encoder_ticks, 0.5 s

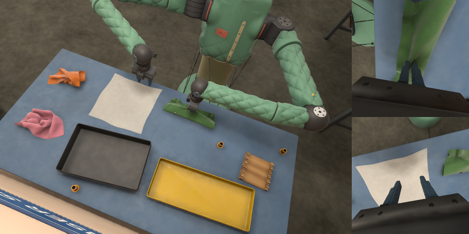R joints 113 70 -109 129 -82 87 -123, 583 -335 122, 0 0 -100, -1 100 0, 50. L joints 94 27 -97 120 90 -84 1, 592 -48 41, 0 0 -100, 100 -3 0, 9. Torso joints 549. Base. Camera 1199 -26 1089, -45 -8 -89, -35 93 9
3334,2839,811,3517,1114,3040,654,50,3116,2352,947,3410,3070,1095,2063,9,549,0,0,2048

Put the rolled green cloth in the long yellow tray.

3334,2839,811,3517,1114,3040,654,50,3108,2352,943,3438,3059,1097,2092,9,549,0,0,2048
